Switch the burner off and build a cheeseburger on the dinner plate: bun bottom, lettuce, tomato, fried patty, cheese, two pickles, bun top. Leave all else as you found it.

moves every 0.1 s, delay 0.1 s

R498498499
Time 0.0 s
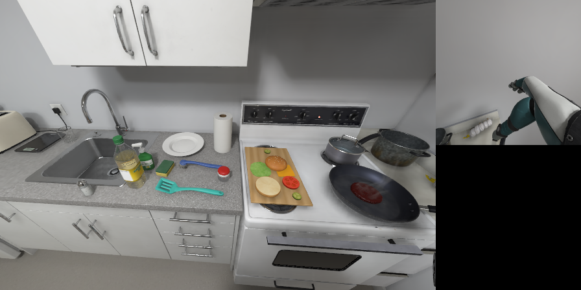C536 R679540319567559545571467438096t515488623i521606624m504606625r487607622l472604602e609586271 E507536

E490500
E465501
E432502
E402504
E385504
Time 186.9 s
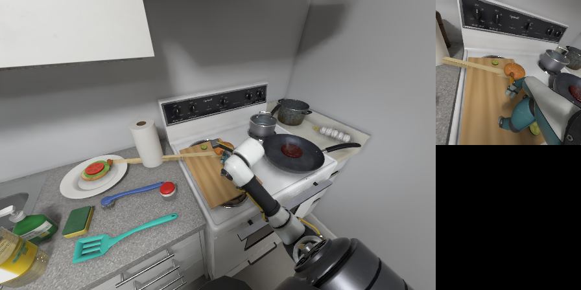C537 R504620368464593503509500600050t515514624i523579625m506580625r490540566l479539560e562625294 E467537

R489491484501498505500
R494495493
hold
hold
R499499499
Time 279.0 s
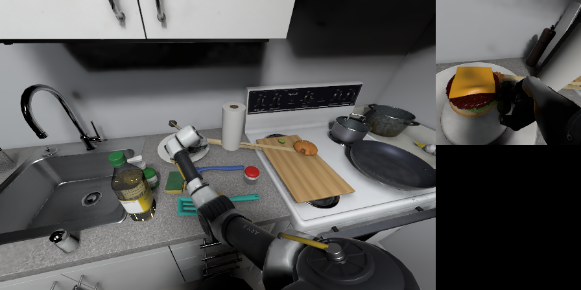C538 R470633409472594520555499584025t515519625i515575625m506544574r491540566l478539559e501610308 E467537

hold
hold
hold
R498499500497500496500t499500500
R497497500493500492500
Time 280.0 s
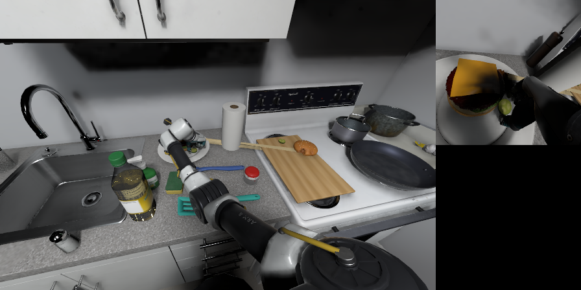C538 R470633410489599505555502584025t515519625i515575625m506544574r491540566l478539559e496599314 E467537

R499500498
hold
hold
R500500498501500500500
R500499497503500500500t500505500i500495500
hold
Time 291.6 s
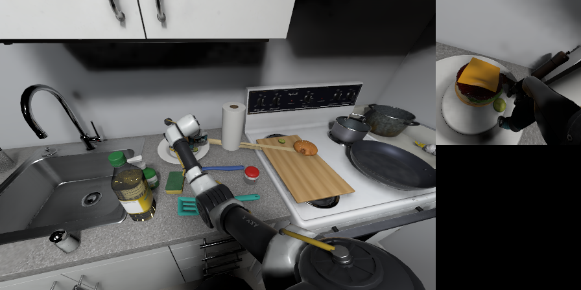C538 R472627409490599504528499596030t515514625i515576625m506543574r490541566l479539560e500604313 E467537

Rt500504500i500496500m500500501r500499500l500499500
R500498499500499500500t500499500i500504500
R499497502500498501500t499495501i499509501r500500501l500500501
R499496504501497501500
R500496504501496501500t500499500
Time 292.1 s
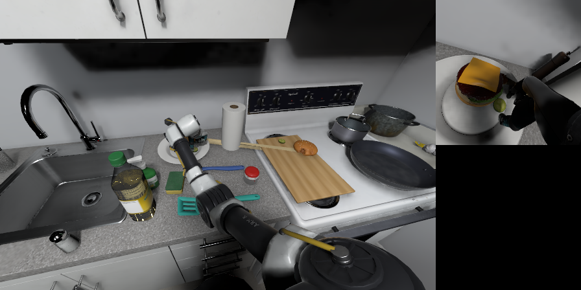C538 R472627410490599504527499596025t515519624i516575625m506543574r490540566l479539559e500604313 E467537

R500497503
hold
R499498499500499500500
hold
hold
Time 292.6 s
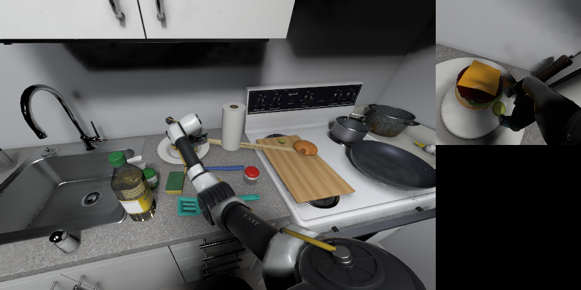C538 R472627412489599504523499597026t515518624i515576626m506543574r490540566l479539560e501603314 E467537

R498503498500502500500
R497507498500503500500
R496509497
R498508498501502500500
R499507499
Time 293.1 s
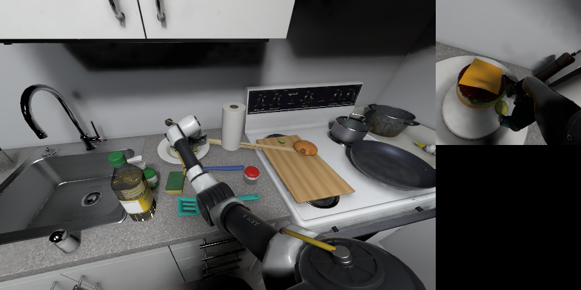C538 R471629411489599504525499597026t515518624i515576626m506543574r490540566l479539560e500603314 E467537

R500506499
R499504499
R500503498
hold
hold
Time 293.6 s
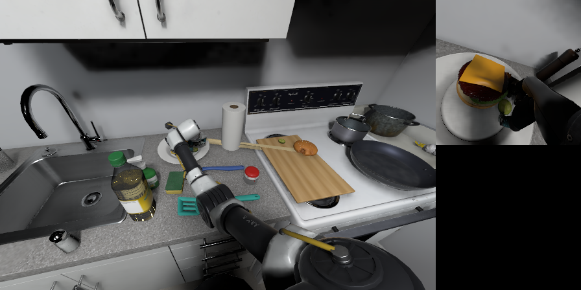C538 R470633411489599505527498596026t515518624i515576626m506543574r490540566l479539560e500604313 E467537

hold
Rt500505500i500495500
hold
Ri500494500
Rt500504500i500495500
Rt500501500i500498500m500500499
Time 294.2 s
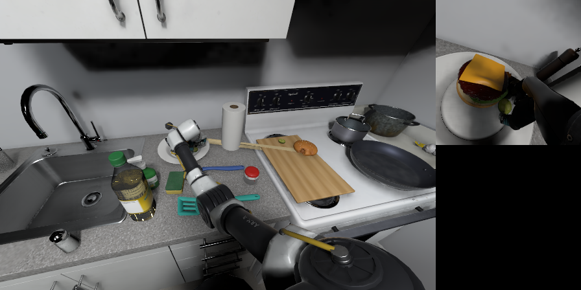C538 R470633411489599505527499596020t515522624i515571626m506543574r490540566l479539560e500604313 E467537

Rt500502500i500498500r500500499l500500499
Ri500497499m500500498
Rr500500498
Rt500503499l501500499
hold
Rt500502500
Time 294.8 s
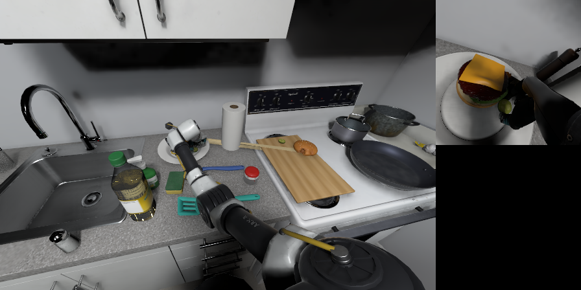C538 R470633411489599505527499596017t515523624i515569625m506543572r490540564l479539558e500604313 E467537

hold
hold
hold
R501498498
R503498498
R505498497
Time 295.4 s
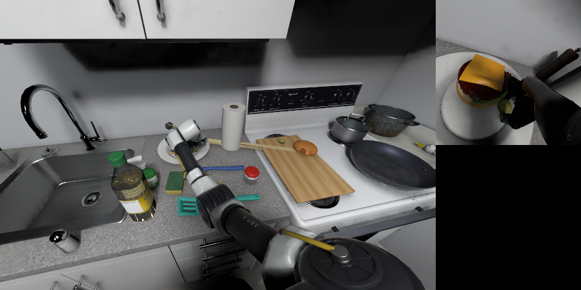C538 R470633411489599505527499596017t515523625i515569625m506543572r490540564l479539558e500604313 E467537

R505497497
R504497497
R504497498
R504497498
R503497498
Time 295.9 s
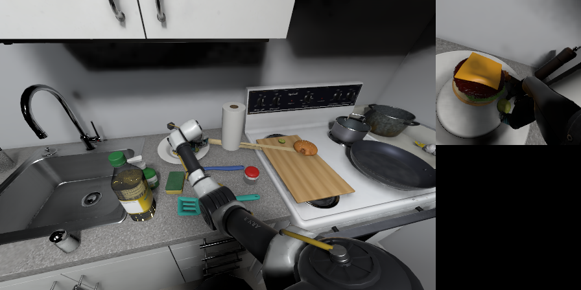C538 R473633411489599505527498596017t515524625i516568625m506543572r490540564l479539558e502606312 E467537

R503497497
hold
Ri500501501m500501502r500500502l500500502
hold
hold
Rm500500501
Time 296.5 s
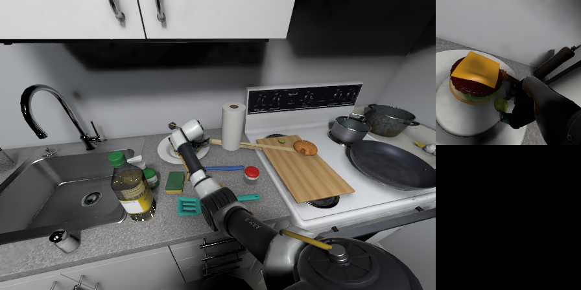C538 R474632410489599505527498596016t515525624i516569626m506544574r490540566l479539560e503607312 E467537

hold
Rt499495500i499505500
hold
hold
Rt500498500
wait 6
R496499500500502499500
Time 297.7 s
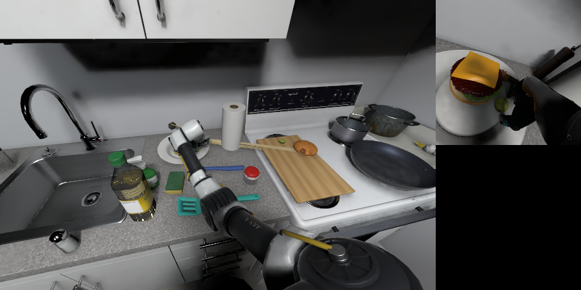C538 R474632410489599505527498596024t515520625i515574626m506544574r490540566l479539560e503607312 E467537

R493500501499504498500
R494500501499504498500
R497500500499503498500
R500499499
hold
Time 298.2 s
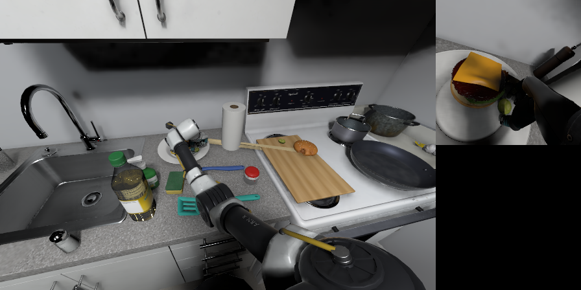C538 R472633411492600504531499595024t515520624i515574626m506544574r490540566l479539560e500603313 E467537

hold
Rt500506500i500494500
hold
Rt500506500
Rt500502500i500496499m500500499l500500499
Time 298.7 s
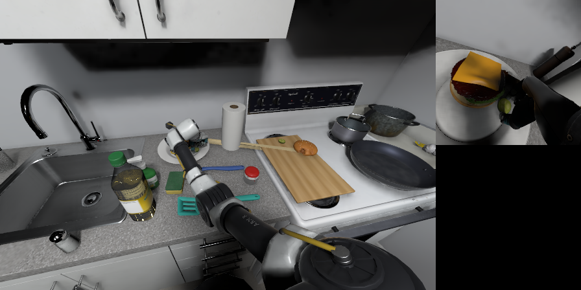C538 R472633411492600504532499595018t515523625i515570626m506543574r490540566l479539560e500603313 E467537

Rt500502500i500495499r500500499
hold
Rm500500499l500500499
R499498498500497500500t500503499
R498498497500494500500
R498498496501490500500
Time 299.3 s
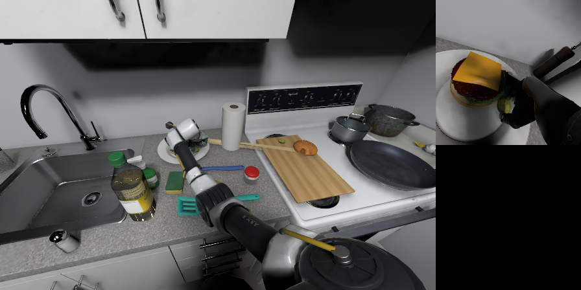C538 R472633411492600503530499595017t515524625i515568626m506543573r490540565l479539558e500603313 E467537

R498498495501487500500
R497498495500485500500
R496498496500485500500
R496499496500484500500r500500499
R496499495500484500500
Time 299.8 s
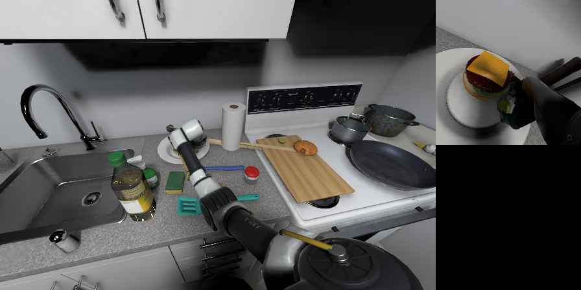C538 R471633410491600502508499600016t515524624i515568626m506543573r490540565l479539558e503607312 E467537

R498498496500485500500
R499498498500487500500
R500498499500492500500t500501500i500499500
Rt500497500i500504500m500500501r500500501l500500501
Rt500495500i500507500m500500502r500500502
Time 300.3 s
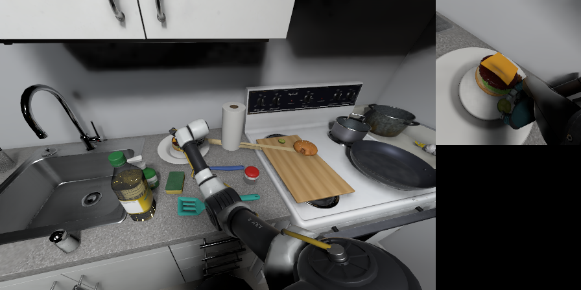C538 R470633409491600500485499599017t515524624i515568626m506543573r490540564l479539558e506608313 E467537

Rt500495500
Rt500496500
Rt500496500
Rt500496500
Rt500495500i500501499
Rt499495500
Ri500501500
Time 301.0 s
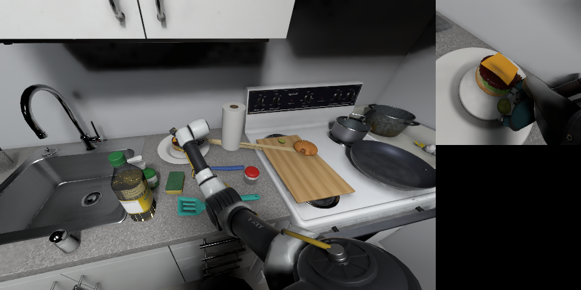C538 R470633409491600500485499599024t516520624i515575626m506543575r490540566l478539559e506608313 E467537

hold
Rt498495501
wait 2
R500497498500505500500
R500496497500511500500i500499500
R500494497500516500500t498495500
R499493497501518499500
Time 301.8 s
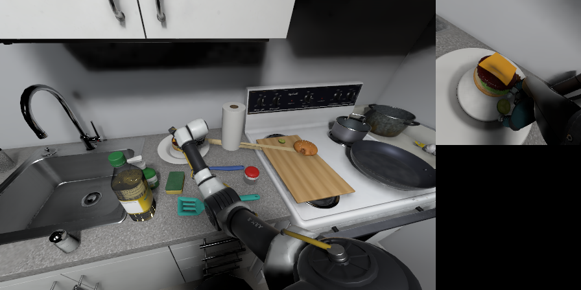C538 R470632408491600500492499600026t515518625i515576626m506543575r490540566l478539559e505608312 E467537

R499492498501519499500
R499493499500520499500t500502500
R500495499500520499500t501504500
R500497499500521499500
R499498498500521500500
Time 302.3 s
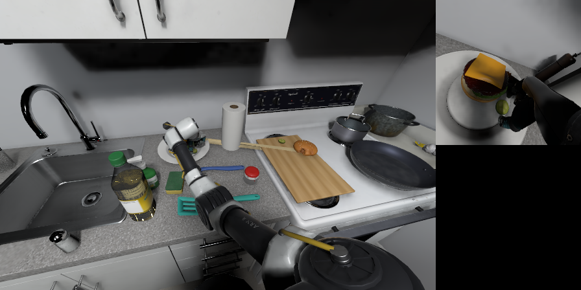C538 R470630408493600503525499597028t514516625i515575626m506543575r490540566l478539559e499604312 E467537

R499498498500520500500
R499498498500519499500
R499498498500518499500
R500498498501512499500
hold
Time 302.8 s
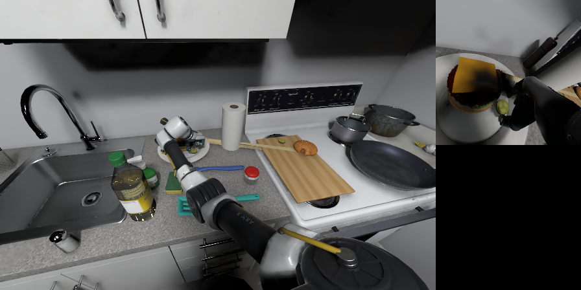C538 R470630408495600505557499582026t515518625i515575626m506543575r490540566l478539559e493597314 E467537

hold
hold
Ri500501500
Rt500497501i500505501
Rt500488501i500515501
Rt500478500i500520500
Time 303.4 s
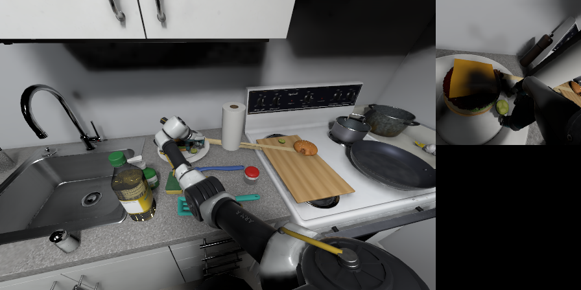C538 R470630408496600506560498580029t515516625i515578626m506543575r490540566l478539559e493596314 E467537

Rt500476498i500524497
Rt500481497
hold
hold
hold
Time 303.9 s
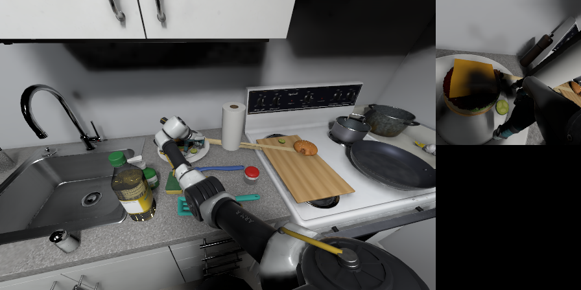C538 R470630408496600506560498580071t515488623i515605624m506543575r490540566l478539559e493596314 E467537

hold
Rt500514502i500486502
Rt500517500i500482498
Rt500515497i500485496
Rt500510491i500487484
Rt501511484i501489485
Rt501510486i501492489
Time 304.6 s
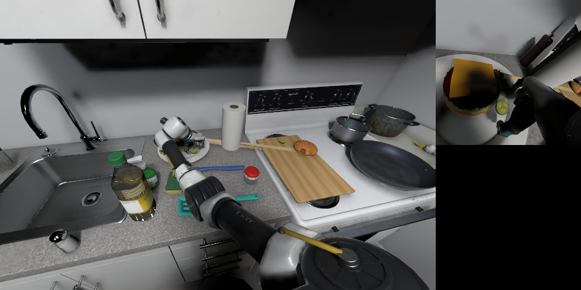C538 R470630408496600506560498580044t515505622i515586621m506543575r490540566l478539559e493596314 E467537

Rt500505491
Rt500504497
Rt500501501i501497499m500500499
Rt500501500i500499500m500500499
R500499499m500501500
R500505499t501501499m500500501
R500510499t500501499
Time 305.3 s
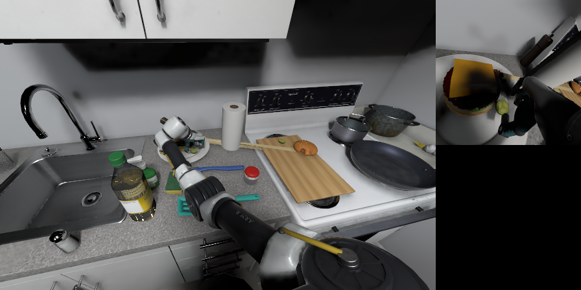C538 R470630408496600506560498580027t516517607i516575608m506544574r490540566l478539559e493596314 E467537

R501512498
R501510499
R500508499
R500506499
R500504498
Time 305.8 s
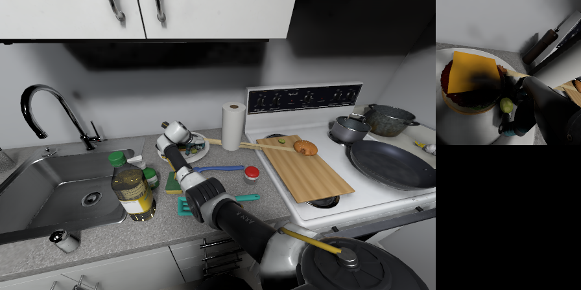C538 R471636408496600506560498580026t516518606i516575608m506543575r490540566l478539559e493597314 E467537

R500502498
R500500498
Rt501500500
hold
R500499499499500500500
hold
